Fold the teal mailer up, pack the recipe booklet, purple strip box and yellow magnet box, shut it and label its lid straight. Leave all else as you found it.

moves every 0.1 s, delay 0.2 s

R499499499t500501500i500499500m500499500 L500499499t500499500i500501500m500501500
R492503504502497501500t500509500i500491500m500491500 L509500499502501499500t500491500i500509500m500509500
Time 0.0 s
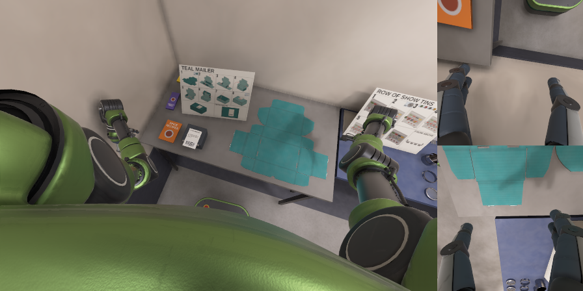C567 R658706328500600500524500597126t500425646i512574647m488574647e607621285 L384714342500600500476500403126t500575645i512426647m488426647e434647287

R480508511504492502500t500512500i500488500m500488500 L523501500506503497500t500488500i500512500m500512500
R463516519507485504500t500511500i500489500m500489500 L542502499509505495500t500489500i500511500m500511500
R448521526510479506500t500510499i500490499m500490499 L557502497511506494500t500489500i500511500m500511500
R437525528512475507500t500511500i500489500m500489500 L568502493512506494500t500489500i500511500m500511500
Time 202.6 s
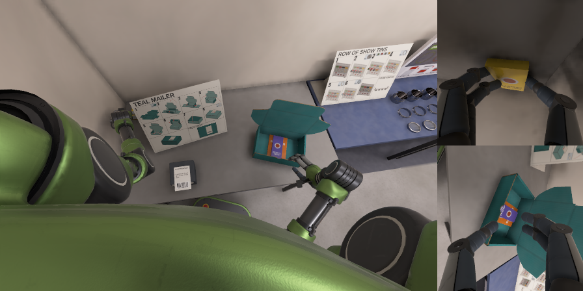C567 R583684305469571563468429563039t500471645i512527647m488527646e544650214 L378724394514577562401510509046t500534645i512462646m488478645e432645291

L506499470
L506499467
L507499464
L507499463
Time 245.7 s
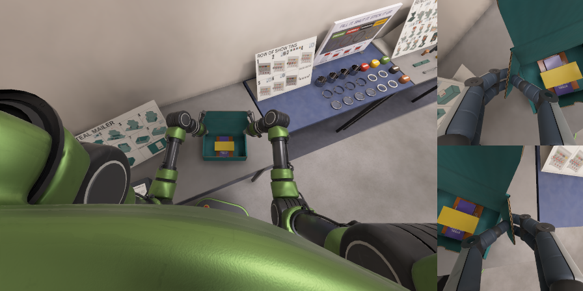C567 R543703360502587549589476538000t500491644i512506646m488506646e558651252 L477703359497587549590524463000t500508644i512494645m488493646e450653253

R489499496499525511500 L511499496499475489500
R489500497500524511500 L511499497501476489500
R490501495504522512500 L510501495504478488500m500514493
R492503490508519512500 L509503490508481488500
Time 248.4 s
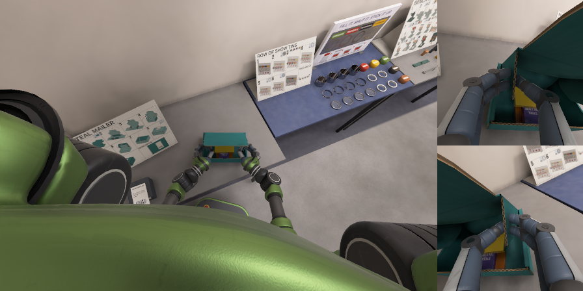C567 R537718341488533594597522505000t500490645i512505645m488504645e558652221 L484718340511533594598478496001t500511645i512492645m488493645e440646228

Lt500510500i500484501m500484501
Li500490501m500485502
Lm500490501
Li500500501m500498501
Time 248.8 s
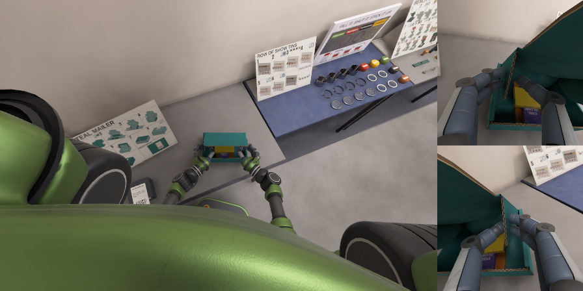C567 R537718341488533594597522505000t500490645i512505645m488504645e558652221 L484718340511533594598478496023t500520645i512481646m488480646e440646228

Ri500489495m500489495 Li500501500m500503500
Lm500505500
Lm500504500
L500499496
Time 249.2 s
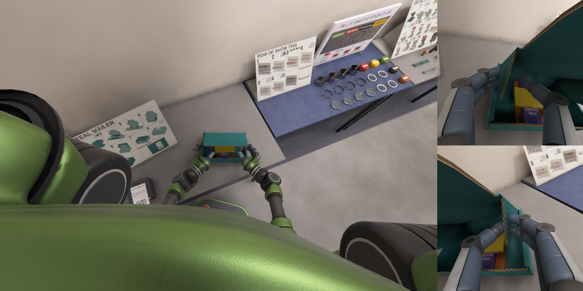C567 R537718341488533594597522505000t500490645i512505645m488505645e558652220 L484718341511533594598478496031t500523645i512477647m488473647e440646228

L500495486500501502500
L500491475500503504500
L499485468500504506500
L499478466500505508500
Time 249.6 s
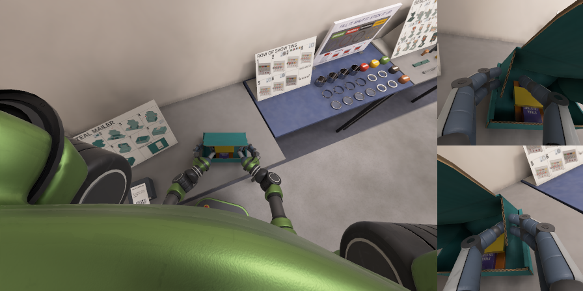C567 R537718341488533594597522505000t500490645i512505645m488505645e558652220 L484718339511533594598479496029t500523645i512478646m488477647e439646227

L500465465499507512500
L501458467498508515500
L500462475499507514500
L501472484499506511500
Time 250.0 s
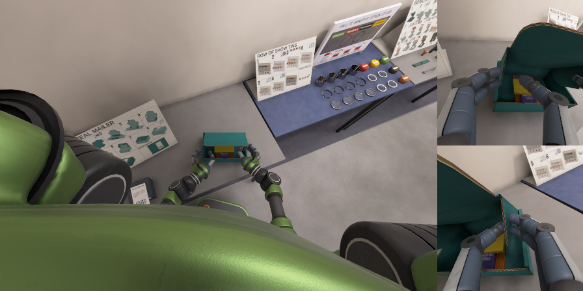C567 R537718341488533594597522505000t500490645i512505645m488505645e558652221 L484711327514535593599489490029t500523645i512478646m488477647e430639217

L501480490500505509500
L502482491499504508500
Rt500521488m500489496 L503483491499504508500
L503483491499504508500
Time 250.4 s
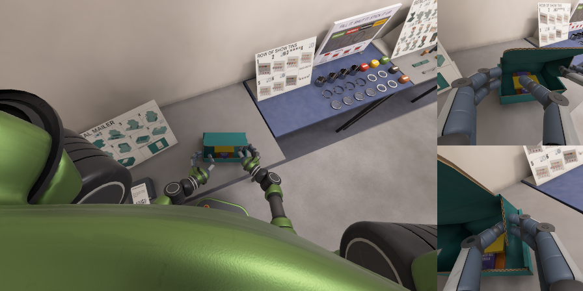C567 R537718341488533594597522505000t500490645i512505645m488505645e558652221 L485699320515539591598503482029t500523645i512478646m488477647e419632211

L502483492500504509500
L502483492500504509500
L504483492500505509500e476493512
L505484493499505510500e478494514
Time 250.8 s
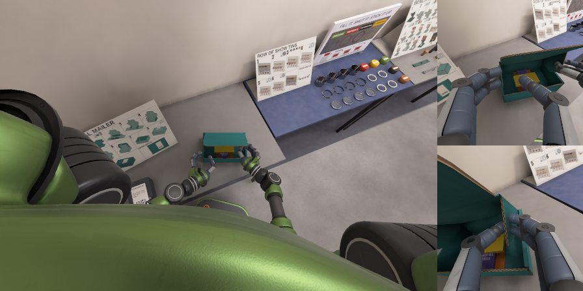C567 R537718341488533594597522505000t500490644i512505645m488505645e558652221 L486694317516542589596513477029t500523645i512478646m488477647e411629213

L505485494499505511500e480496516
L505486495499505511500e482498517
L504486495499505512500
L505486495499505512500
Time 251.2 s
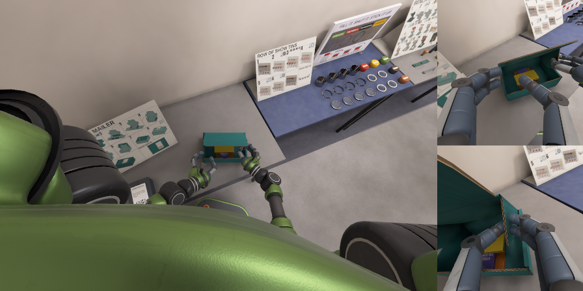C567 R537718341488533594598522505000t500490644i512505645m488505645e558652221 L488688314517544588592524470029t500523645i512478646m488477647e403626217

L505485495499505512500
L506485495499505512500
L511483496498508517500
L515483497498510521500
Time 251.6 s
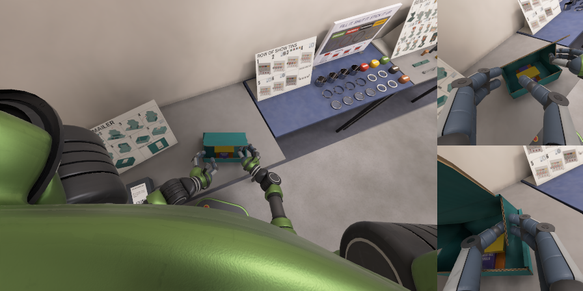C567 R537718341488533594598522505000t500490644i512505645m488505645e558652221 L490683312516548586586537464029t500523645i512478646m488477647e397626224

L517485499498510521500
L517489501498509519500
L523494504498511522500
L532498508497513527500
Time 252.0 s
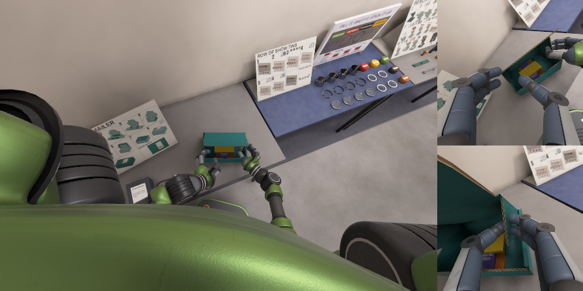C567 R537718341488533594598522505000t500490644i512505645m488505645e558652220 L494677311514553584571553454029t500523645i512478646m488477647e398631233

L546507514497517534500
L557516520496518538500
L561525523496517535500
L557529524496513529500
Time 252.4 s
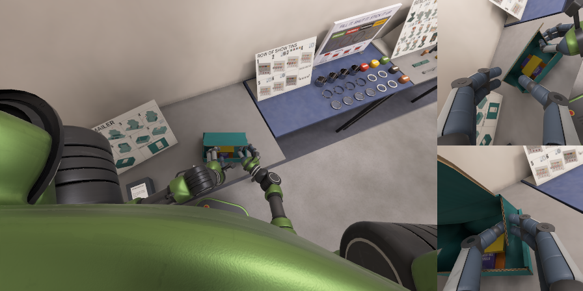C567 R537718341488533594598522505000t500490644i512505645m488505645e558652221 L504677314510558581544570444029t500523645i512478646m488477647e414643244

L541530522497509519500
L525527519498505511500
Ri500490496 L511525516499502505500
R498500500 L503523511499501502500
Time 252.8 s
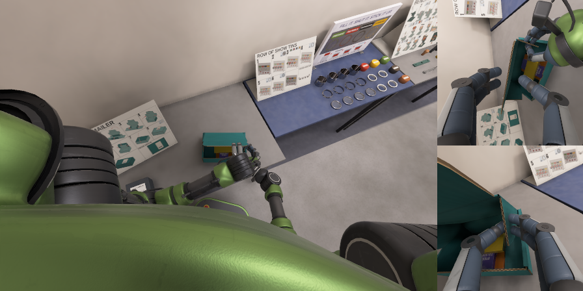C567 R536718340488533594597522505000t500490644i512504645m488506645e557652220 L523687322501563577505577437029t500523645i512478646m488477647e443652257

L500520502
L499517493
L499511491
hold
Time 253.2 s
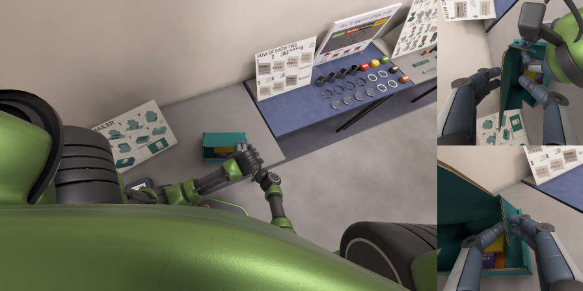C567 R537718340488533594598522505000t500490644i512505645m488506645e558652220 L526695326499564577500577436029t500523645i512477646m488477647e449653259

Li500502500
Lm500502499
Li500503500m500503499
Rt500516491i500493497m500491497
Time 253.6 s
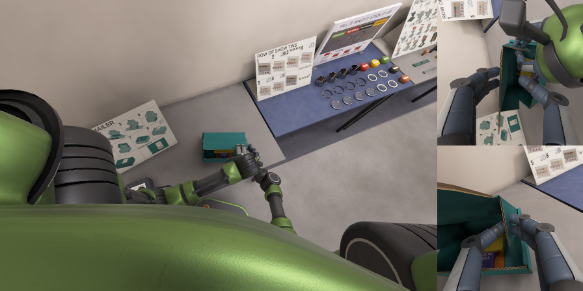C567 R537718340488533594597522505000t500491644i512505645m488506646e558652220 L526698324499564577500577436030t500523645i512476647m488476647e447653259

Rt500506497i500497499m500497499 Li500504500m500504500
Rt500499500i500501500m500501500
Rt500498500i500502500m500502500 Li500504499
Rt500497500i500503500m500503500 Li500504499m500504499
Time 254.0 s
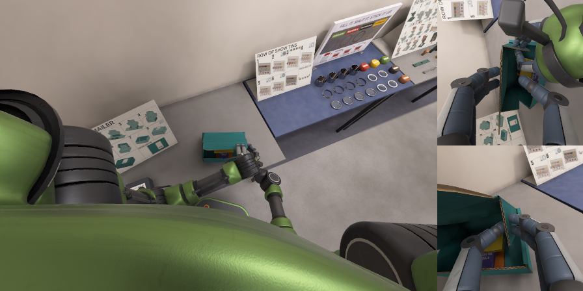C567 R537718341488533594597522505000t500490645i512505646m488507646e558652220 L526698324500564577500577436030t500523645i512476647m488476647e447653259

Rt500496500i500504500m500503500 Li500504499
Rt500490500i500515500m500512499
Rt500492501i500513501m500513500 Li500503499
Rt500494501m500513500
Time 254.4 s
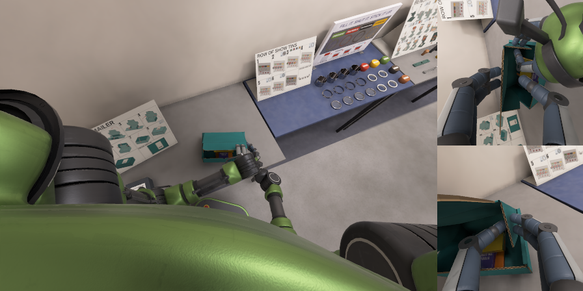C567 R537718341487533594597522505007t500486645i512509646m488512647e558652220 L526698324500565576500576435028t500523645i512478647m488478647e447653259

Rm500505500
Rt500498500m500499500
Li500501499m500501499
hold
hold
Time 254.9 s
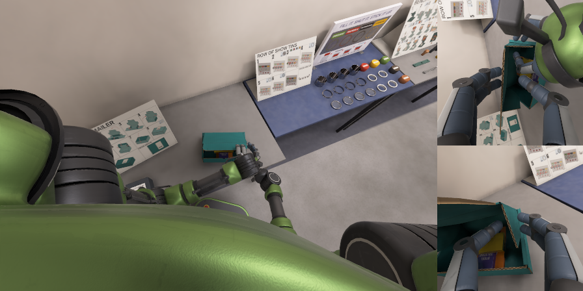C567 R537718341487533594597522505027t500479646i512521647m488524646e558652220 L526698324500565576500576435027t500523645i512479646m488479646e447653259

R500499497 Lm500500501
R499495487500498498500 Li500501500m500500501
R500491477500496496500 Li500500501
R508489471500496496500 Lm500499500
R519490473500496496500
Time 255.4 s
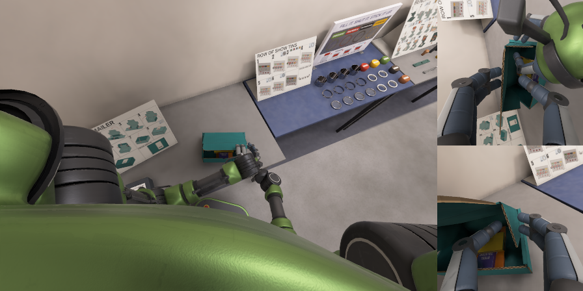C567 R537718339487533594598521506026t500478645i512521647m488521646e558652219 L526698324500565576500576435028t500523645i512479646m488478647e447653259

R533493482501496496500
R540496491503494495500
R537500498507489492500 Li500501499
R528503502511483487500 L500501499
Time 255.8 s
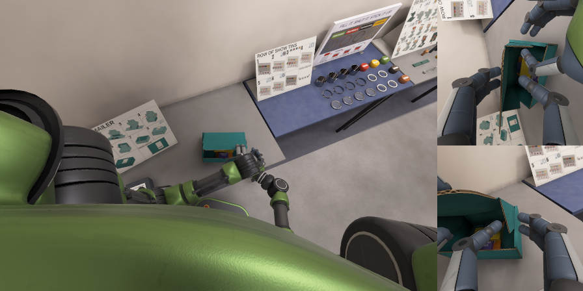C567 R542714331484533593598516511026t500478645i512521647m488521646e553650212 L526698325500564576500576436029t500523645i512477647m488477647e447653259

R518504507515476482500 L499510493499499500500
R512505509518470478500 L499519485498499500500
R508506511519467476500 L498527480497498500500
R505506512520466475500 L498531478m500501500
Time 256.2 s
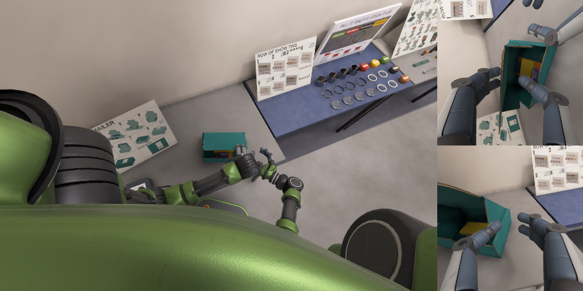C567 R553715331471526592595500530026t500478645i512521647m488521646e552652222 L526699324499565576501576435029t500523645i512477647m488477647e447653259

R504505512520465475500 L498533479
R503504512520465475500 L498534481
R503504512520465474500 L499535483
R503504512520466474500 L499535486m500502499
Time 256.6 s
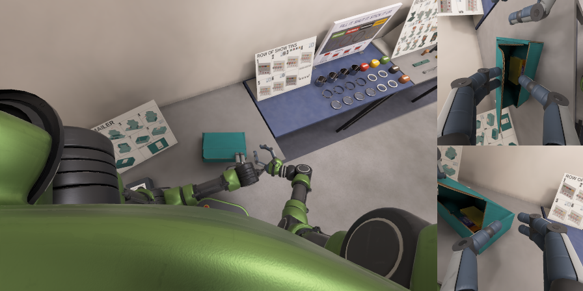C567 R555717334442517579571464560027t500477645i512521647m488521646e562653240 L526709317498566575502575434029t500523645i512477646m488477647e445653259

R503504513520466474500 L499535487
R502504513520466475500 L499532489i500502500
R502504513520466475500 L499522492
R502503512520466475500 L499511496
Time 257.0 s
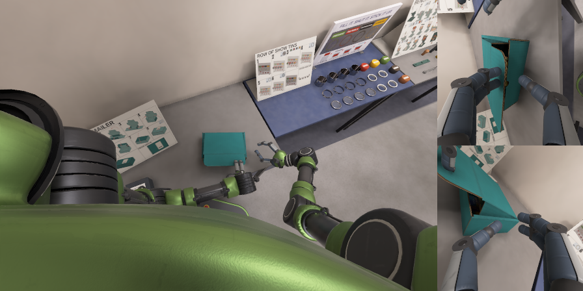C567 R555719338419522554527431567027t500477645i512521647m488521646e570650255 L526722312498566575502575434029t500523645i512477646m488477647e445653259

R502503512520466474500
R501503512520466474500
R500503511520466474500
R498504511520467476500
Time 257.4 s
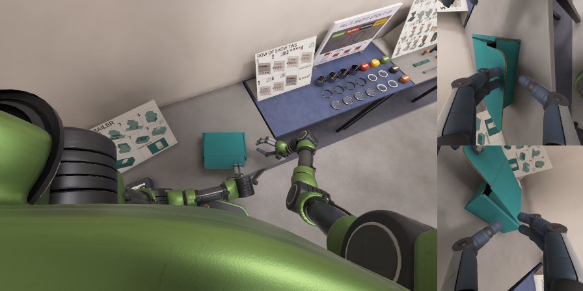C567 R556721342411538525478415549027t500477645i512521647m488521646e571647265 L526727310498567575502575433029t500523645i512477647m488477646e446653259

R490508509517472479500 Lm500502500
R481512507514478483500
R472516503508487490500
R469517500504494495500 Lm500501500
